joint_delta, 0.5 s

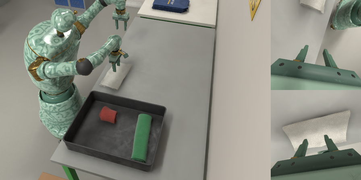R joints 129 4 -95 87 -105 105 52, 518 45 76, 1 0 -100, -7 -100 0, 56. L joints 158 65 -106 110 -115 139 -96, 461 332 203, -1 -1 -100, -100 -1 1, 51. Torso joints 121. Base. Camera 952 -1039 1063, -18 67 -72, 96 27 1

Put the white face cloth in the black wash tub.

R447506478530468454553500 B500500500
